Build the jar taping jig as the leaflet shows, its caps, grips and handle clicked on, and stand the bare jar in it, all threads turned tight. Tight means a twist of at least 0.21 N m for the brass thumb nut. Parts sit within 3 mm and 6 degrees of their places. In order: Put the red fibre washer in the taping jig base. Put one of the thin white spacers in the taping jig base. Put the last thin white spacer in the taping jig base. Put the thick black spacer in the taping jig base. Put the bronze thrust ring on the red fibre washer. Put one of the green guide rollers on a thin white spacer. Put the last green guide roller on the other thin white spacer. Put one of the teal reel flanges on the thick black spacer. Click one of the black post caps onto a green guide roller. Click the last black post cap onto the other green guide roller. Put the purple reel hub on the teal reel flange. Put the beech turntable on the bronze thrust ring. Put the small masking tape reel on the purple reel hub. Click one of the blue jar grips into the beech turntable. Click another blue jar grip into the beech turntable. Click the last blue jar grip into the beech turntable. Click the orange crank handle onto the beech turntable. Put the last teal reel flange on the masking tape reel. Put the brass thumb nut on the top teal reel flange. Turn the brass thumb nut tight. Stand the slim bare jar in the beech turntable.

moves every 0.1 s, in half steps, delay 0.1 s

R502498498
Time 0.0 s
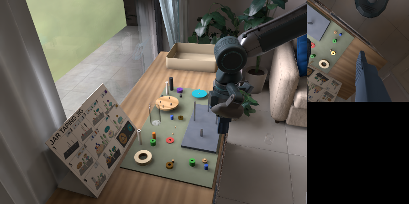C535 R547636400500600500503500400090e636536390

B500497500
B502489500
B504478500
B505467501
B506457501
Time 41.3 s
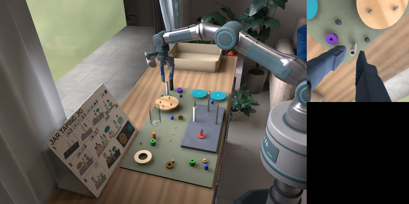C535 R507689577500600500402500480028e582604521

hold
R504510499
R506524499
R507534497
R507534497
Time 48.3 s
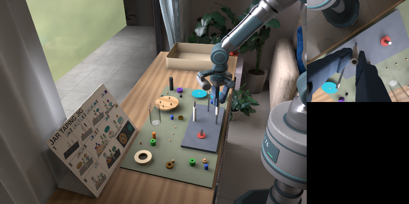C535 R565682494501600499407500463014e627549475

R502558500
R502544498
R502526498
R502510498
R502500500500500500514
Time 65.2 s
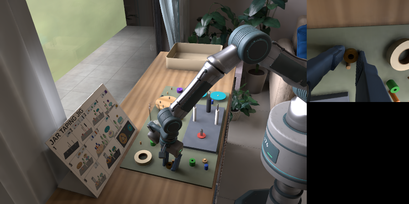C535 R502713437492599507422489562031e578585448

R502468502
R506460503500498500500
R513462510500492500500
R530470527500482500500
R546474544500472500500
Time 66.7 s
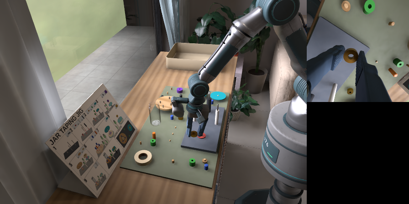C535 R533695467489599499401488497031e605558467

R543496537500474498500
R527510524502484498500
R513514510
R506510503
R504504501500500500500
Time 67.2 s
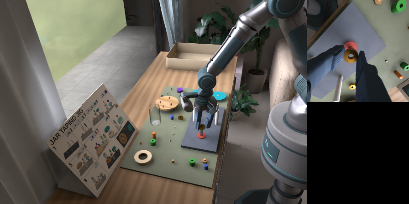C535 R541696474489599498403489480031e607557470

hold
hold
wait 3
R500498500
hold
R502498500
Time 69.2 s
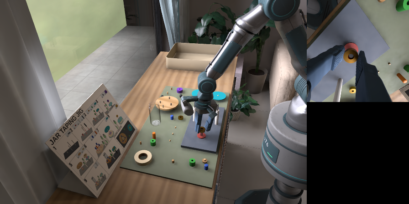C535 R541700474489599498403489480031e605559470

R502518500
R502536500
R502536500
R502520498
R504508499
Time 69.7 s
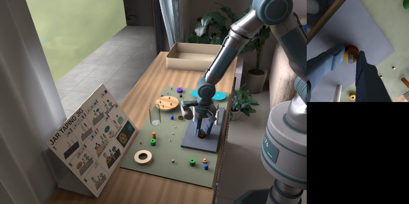C535 R541707474489599498403489480031e600562470

R502500500500500500510
R502498500500500500509
hold
hold
R502496498
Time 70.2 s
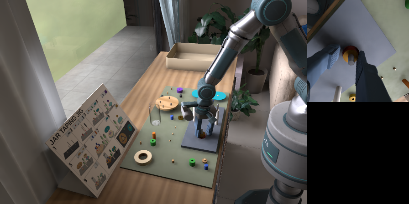C535 R541707474489599498403489480041e599562470

R500482498
R496464499500500500495
R490438498
R482426497500500498500
R452446495
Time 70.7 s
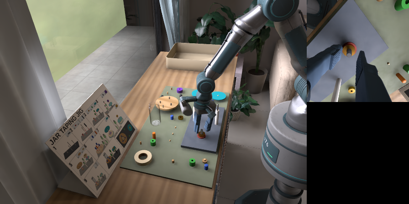C535 R539696474490599499403490480036e606558470

R422480492501500496500
R404506491501500494500
R400514490501500494500
R404514491501500496500
R406512491501500496500
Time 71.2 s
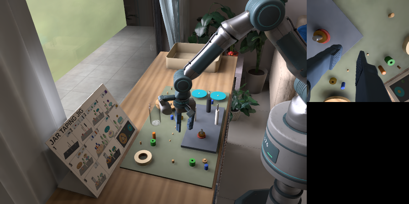C535 R514696471495600499402495480036e590569469

R404514491
R403516489500500498500
R405514489501500496500
R410514490501500496500
R436520494
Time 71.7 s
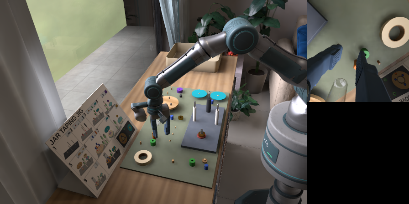C535 R488700469500600500402500480036e572589467

R464524496
R488518498
R498510500
R502504500
hold
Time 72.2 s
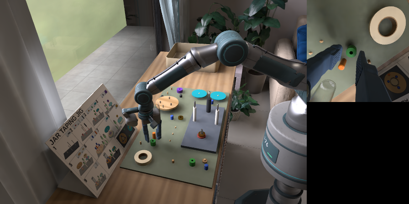C535 R483705469500600500402500480036e568596467

hold
hold
R502514500
R504530501
R506532501
R508522501500498500500
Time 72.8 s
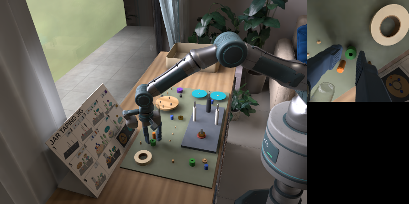C535 R483710469500600500402500480036e567598467

R508510501
hold
hold
R502498500500500500479
hold
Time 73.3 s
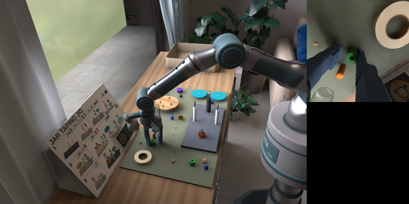C535 R484712469500600500402500479036e567598467

hold
R502496498
hold
hold
R502494500
R502482500
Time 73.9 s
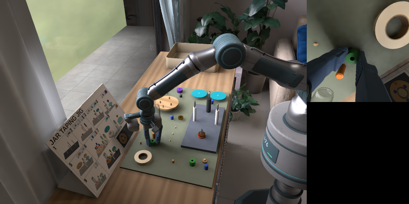C535 R484712469500600500402500479024e567598467

R502468500
R506460501
R509458506
R529450519500498500500
R554442533500496500500
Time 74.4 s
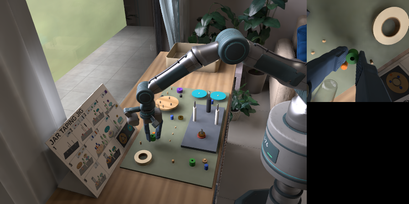C535 R487702471500600500402500479024e571591468

R572442544500494500500
R581448549500492498500
R583454552500492498500
R581454551500494498500
R581454549500494498500
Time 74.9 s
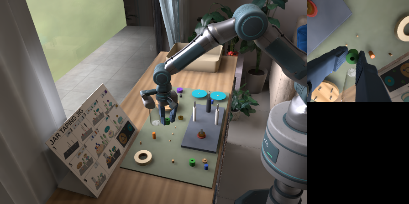C535 R507688484499600499404499473024e588572474

R583454552500492498500
R583454552502492498500
R583454552502492498500
R581456549500492498500
R577460549500492498500
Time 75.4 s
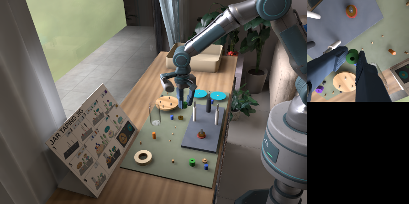C535 R529677497499600499406499466024e607558478

R561476538
R539496522
R517508509501498496500
R506508503
R502504500
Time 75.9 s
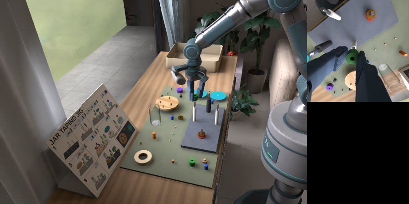C535 R538675503501600499407500463024e612555480

hold
hold
hold
hold
R502500498500500502500
R504504499
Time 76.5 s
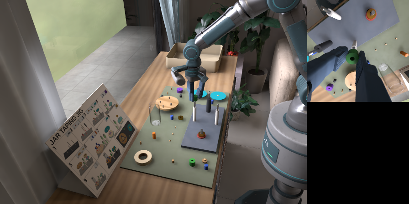C535 R538676503500600499407500463024e612555480

R504508499
R502510498
R502510498
R502508498
R502504498
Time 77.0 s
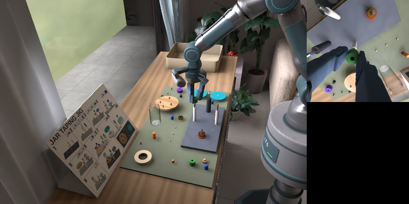C535 R538679503500600499407499463024e611556480

hold
hold
hold
R502518498
R502536498
R502534498
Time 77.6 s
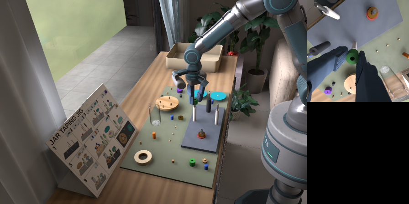C535 R538683503500600499407500463024e609558481

R502520498
R502508498502500502500
R502502498502500502513
R502498498500500500500
hold
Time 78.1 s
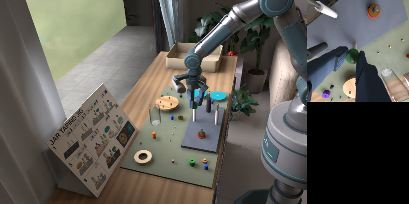C535 R538687503499600500407499463029e607558482

hold
R502494498
R500478498
R497458495
R496436485500496500500
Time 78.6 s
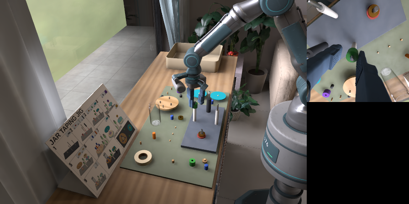C535 R538684503500600500407499463036e608558481

R496430471500492500500
R495464441500484500500
R491510414500476500500
R487536401500472500500
R488540399500472500500
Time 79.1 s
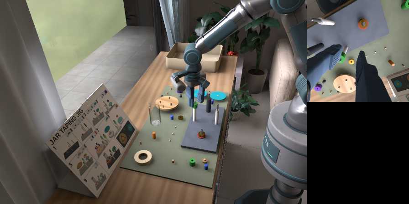C535 R535677489500600500413500450036e612555475

R490540399500472500500
R490540399500472500500
R490540399498472500500
R488540399498472502500
R488540399498472502500
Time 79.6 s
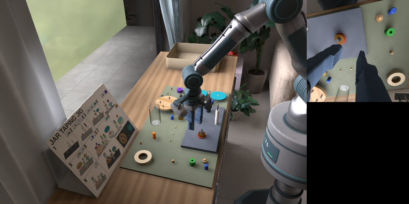C535 R531689459500600501431501428036e602560463

R488540399498472500500
R489542401498472500500
R489542405498474502500
R491540428498480502500
R495536455500488500500
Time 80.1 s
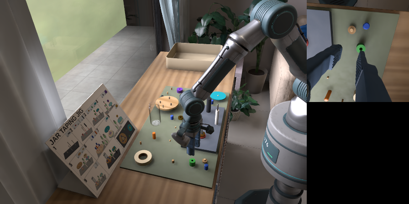C535 R528701434500600501450501413036e593568450

R499526482498494500500
R501514496498498502500
R502504502
hold
hold
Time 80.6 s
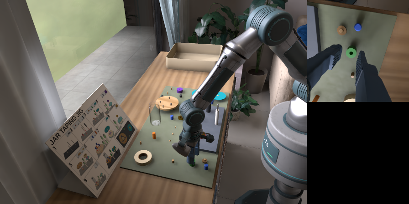C535 R527705432500600500452500412036e591570448

hold
hold
R502498502
R501498504
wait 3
R502514500
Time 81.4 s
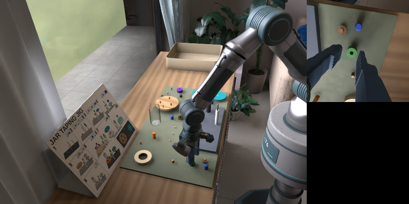C535 R527705432500600500452500412036e591570448

R502528500
R501532504
R503522507
R505510507
hold
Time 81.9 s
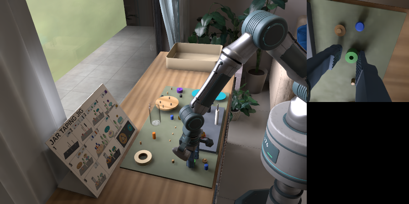C535 R527712433500600500452500412036e588574448

hold
R502498500500500500479
hold
hold
hold
hold
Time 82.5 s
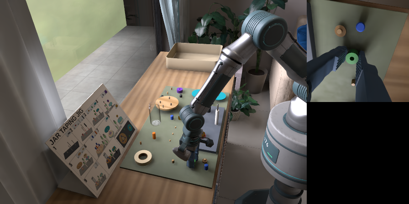C535 R527712433500600500452500412025e588574448

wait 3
R502494502
R502482502
R504468503
R506458503
R508452511500502500500
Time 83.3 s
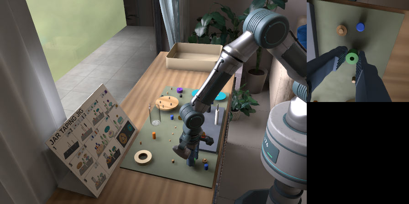C535 R528709433500600500452500412025e589572448

R522446538500510500500
R538444565498516500500
R550446583498520500500
R553452587500520498500
R555456590502520498500
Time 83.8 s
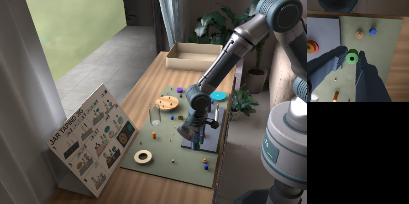C535 R536694447499600499442499419025e604559459

R555458590502522498500
R555456590502522498500
R555456590502522498500
R555456590502522498500
R555458590502522498500
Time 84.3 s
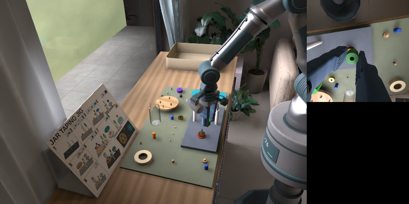C535 R551682471499600499427499432025e622550469

R553458587502522498500
R551460585502520498500
R542476567502516498500
R529494547502512498500
R515506523
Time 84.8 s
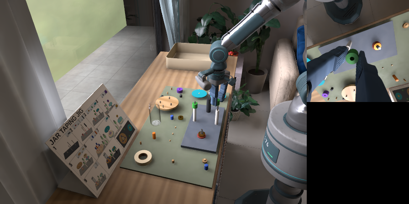C535 R563674492499600499416499446025e633547473

R505510507
hold
hold
hold
hold
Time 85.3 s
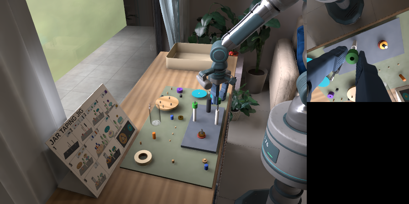C535 R564676494500600500415500447025e632547473

hold
hold
R502498498
R503498496
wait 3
R502500500
R502504500
R502508498
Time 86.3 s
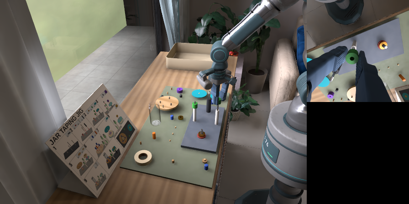C535 R564676493500600500415500447025e632547473

R502508498
R502510498
R502508498
R502504498
hold
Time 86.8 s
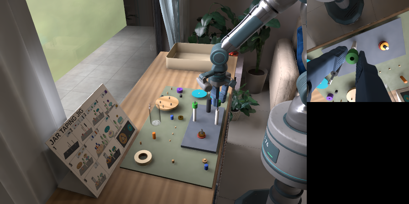C535 R564679493500600500415500447025e630548474

hold
R502518500
R502536500
R502536500
R502522498
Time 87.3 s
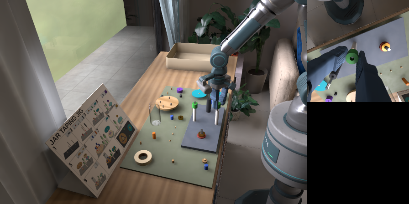C535 R564683493500600500415500447025e627549475

R502508498
R502500498500500500511
hold
hold
hold
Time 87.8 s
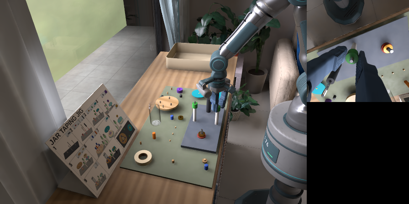C535 R564686493500600500415500447036e624550475

R502494498
R500480498
R498462500500500502540
R494442515500500502540
R490434539500500502540
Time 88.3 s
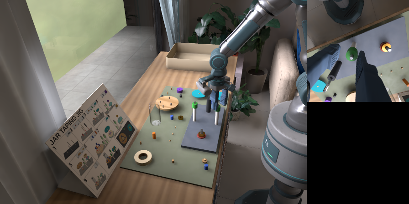C535 R563681494500600500415499447062e630548474

R485456569497500504500
R479486592495500505500
R476502603495500507500
R475500605497500508500
R478498604499500508500
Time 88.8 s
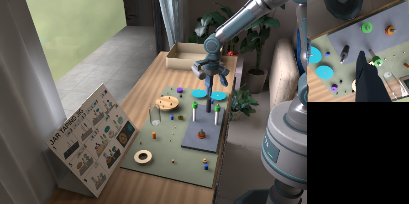C535 R558674515495600496415493447090e626550484

R476500601499500508500
R476500601497502506500
R476500601497502506500
R476502601499500508500
R479508598499500508500
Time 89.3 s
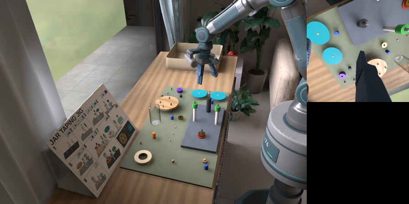C535 R551674544489599492416486448090e619558499

R481528584499500506500
R486550565499500504500
R490566535
R498572514502500502500
R502574500
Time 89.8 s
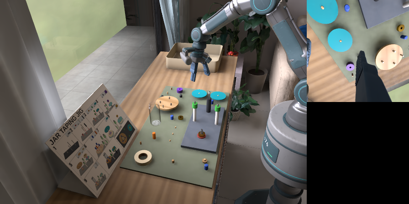C535 R547686561485598490416482448090e611568513

R502574498502502502500
R502568498
R502558498
R503538496
R503518496
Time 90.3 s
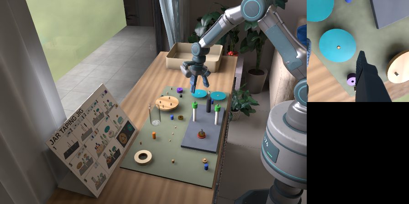C535 R547704562485598490416482449090e606575518

R502504498
hold
hold
hold
R503508496
R503518496
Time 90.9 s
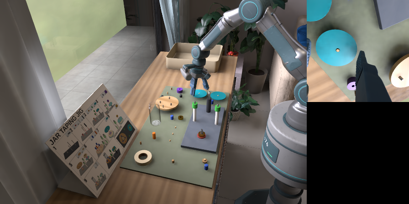C535 R547707562484598490416482449090e605576519

R504520499
R504514501
R504506499
hold
hold
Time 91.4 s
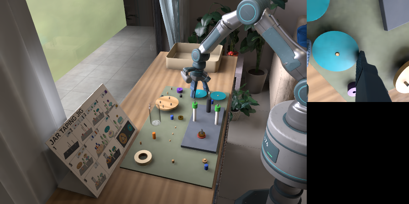C535 R547711562484598490416482449090e604578520

R502496498500500500489
hold
hold
hold
hold
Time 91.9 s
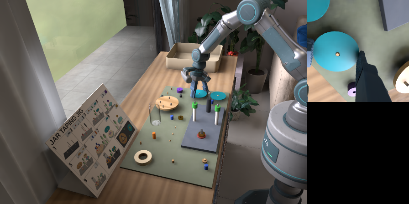C535 R547711562485598490416482449085e604578520

R502498498500500500493
R502498498500500500504
hold
R500494498
R500482498
R502468498
R503456496
R504446490
R504428476
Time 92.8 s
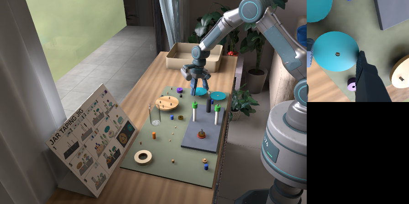C535 R547704561484598490416482449085e607574517

R507414457
R509416433
R511428417
R512438409
R513442407
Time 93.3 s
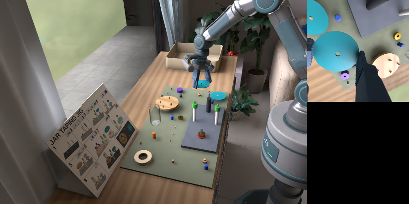C535 R549686548484598491416482449085e614562504

R513442407
R513444407
R512454409
R511472419
R509504445
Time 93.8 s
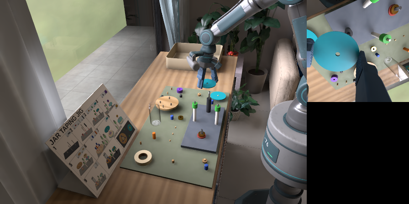C535 R552671521484598491416482449085e627550484

R504530472
R501532492
R502518498
hold
hold
